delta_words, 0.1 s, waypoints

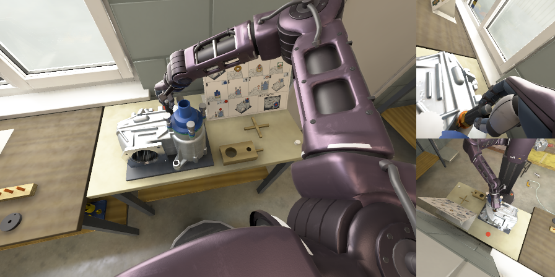R -143 422 423, 0 100 0, -77 0 64, 18, tips 12 24 104, 20 54 105, 6 54 105, -9 36 47, -18 35 43. Base. Head -20 57. Camera 1350, 0 84 55, 100 0 0

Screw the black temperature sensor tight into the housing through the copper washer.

R left 1 cw 23 close 15t503517494i499491497m499494498r501499500l500500500 B500500500 E502500
